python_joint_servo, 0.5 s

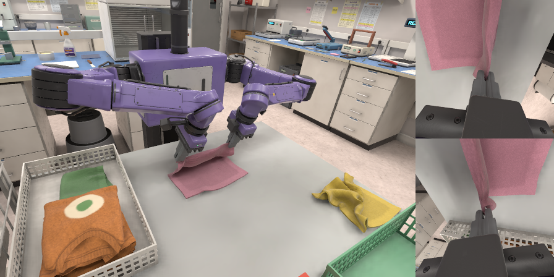R joints 110 39 73 119 -22 -118 24, 332 -133 887, -34 -20 -92, 94 0 -35, 3. L joints 81 41 100 122 -34 -118 32, 320 77 872, -34 -7 -94, -94 1 34, 4. Torso joints 647. Base. Camera 891 -393 1319, -72 47 -51, 51 86 5
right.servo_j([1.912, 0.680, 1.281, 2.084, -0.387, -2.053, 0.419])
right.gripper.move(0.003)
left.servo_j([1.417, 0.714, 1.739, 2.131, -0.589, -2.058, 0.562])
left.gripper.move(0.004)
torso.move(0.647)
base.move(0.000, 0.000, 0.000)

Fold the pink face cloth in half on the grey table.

right.servo_j([1.769, 0.579, 1.249, 1.802, -0.355, -2.133, 0.217])
right.gripper.move(0.004)
left.servo_j([1.352, 0.650, 1.684, 1.899, -0.525, -2.085, 0.464])
left.gripper.move(0.000)
